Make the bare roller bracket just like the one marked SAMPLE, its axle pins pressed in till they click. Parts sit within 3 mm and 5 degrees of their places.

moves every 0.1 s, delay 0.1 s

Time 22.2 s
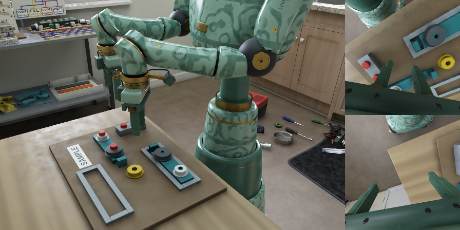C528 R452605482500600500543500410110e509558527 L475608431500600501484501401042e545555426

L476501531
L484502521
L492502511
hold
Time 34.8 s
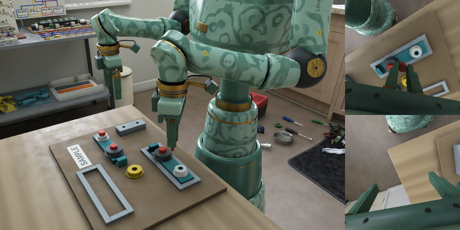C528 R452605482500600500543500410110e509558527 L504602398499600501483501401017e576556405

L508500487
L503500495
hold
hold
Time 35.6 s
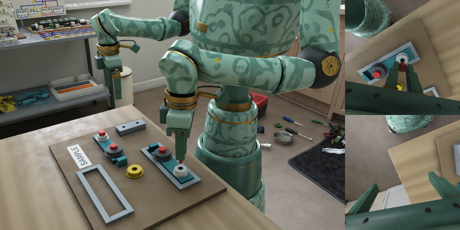C528 R452605482500600500543500410110e509558527 L506607393500600501483501401017e578555403

L500510500
L500510501
L500511501
L500513501
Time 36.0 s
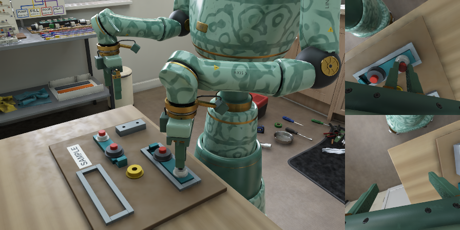C528 R452605482500600500543500410110e509558527 L506611393500600500483500401017e578555403

L500511501
L500511500
hold
hold
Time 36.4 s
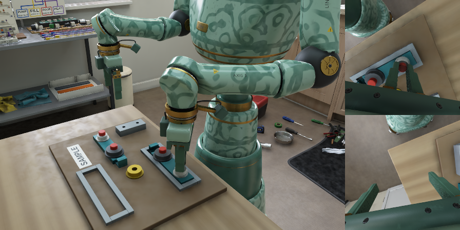C528 R452605482500600499543500410110e509558527 L506613393499600500483500401017e577555403

L500505501
L500501501
L500498501
L500496501
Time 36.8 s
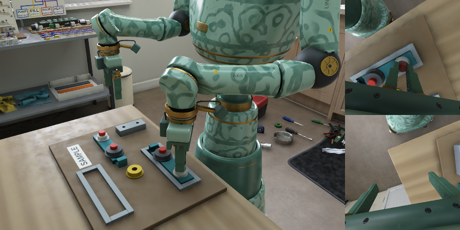C528 R452605482500600500543500410110e509558527 L506613393500600501483500401017e578555403

L500495500
hold
hold
hold
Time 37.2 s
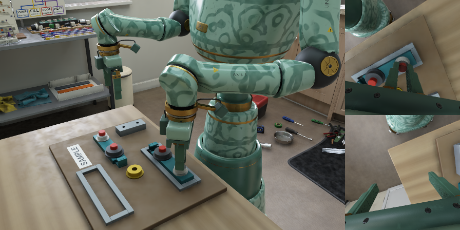C528 R452605482500600500543500410110e509558527 L506612393500600501483501401017e578555403

L500502501
L501504501
hold
L500501500
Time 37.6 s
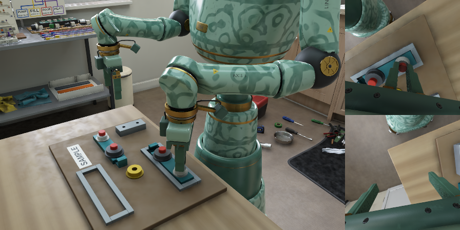C528 R452605482500600500543500410110e509558527 L506613393500600501484501401017e578555403

hold
hold
L500501500500500500523
hold
hold
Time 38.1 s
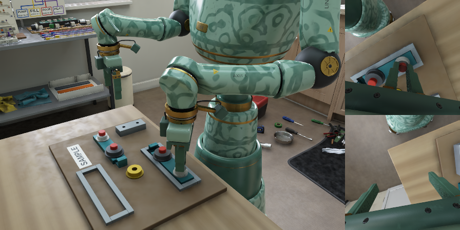C528 R452605482500600500543500410110e509558527 L506613393500600501483501401040e578555403

L500499500
L500494500
L500484500
L502473501
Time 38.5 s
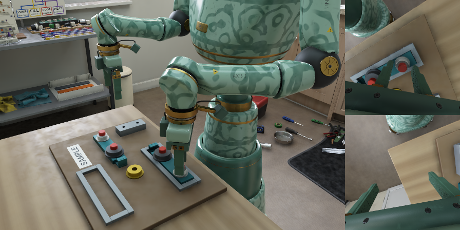C528 R452605482500600500543500410110e509558527 L506610393500600501483501401040e578555403

L504464502
L507461504e502500501
L510462505
L510469506
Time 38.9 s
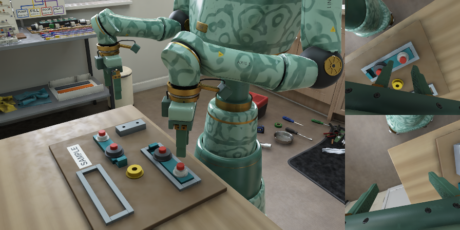C528 R452605482500600500543500410110e509558527 L508597394499600501483501401040e579555403

L509476506e506492483
L507485504e506491480
Le503494488
hold
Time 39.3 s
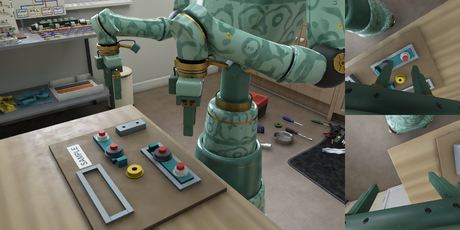C528 R452605482500600500543500410110e509558527 L511588396499600501483500401040e581552398

hold
hold
hold
hold
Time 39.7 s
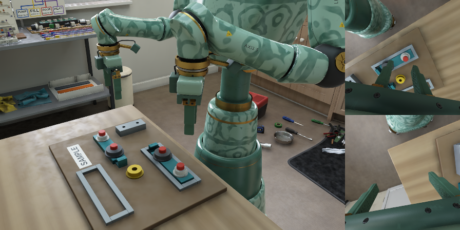C528 R452605482500600500543500410110e509558527 L511588396500600501483501401040e581552397

hold
hold
hold
hold
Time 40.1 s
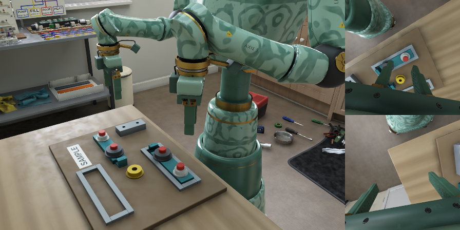C528 R452605482500600500543500410110e509558527 L511588396500600501483501401040e581552397

hold
hold
hold
hold
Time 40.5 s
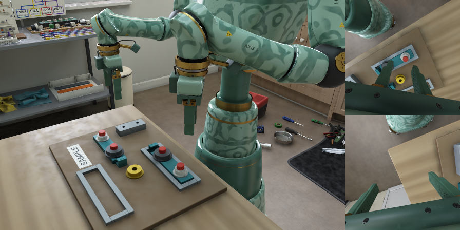C528 R452605482500600500543500410110e509558527 L511588396500600501483501401040e581552397

done
